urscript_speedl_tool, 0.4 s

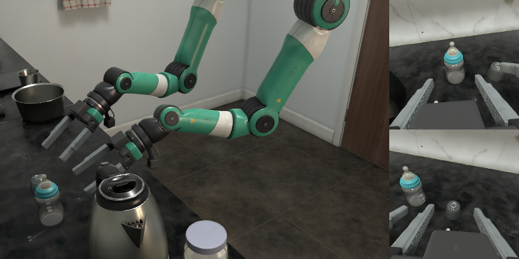R -345 547 892, -59 53 -61, -72 0 70, 76. L -250 560 784, -78 43 -46, -51 0 86, 80. Base. Camera 646, 0 48 88, 100 -1 0

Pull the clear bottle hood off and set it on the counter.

halt
